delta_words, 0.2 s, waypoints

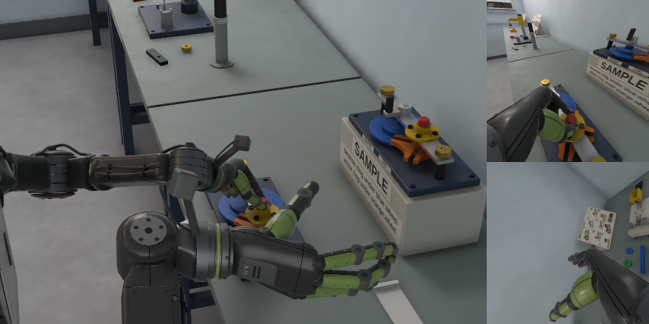R 109 544 719, 75 -4 66, 65 21 -73, 96, tips 15 -12 123, 21 106 124, 4 106 125, -13 107 122, -28 104 102. L 22 927 1294, 60 80 1, 1 1 -100, 7, tips 18 -30 124, 16 -60 125, 7 -45 62, -10 -43 56, -22 -42 51. Base. Camera 1027, -1 54 84, 100 1 0

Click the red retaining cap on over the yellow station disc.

R right 0 L left 1 down 8 tipaway 0 close 7t502467485i507533483m500500500r500500500l501500500 B500500500
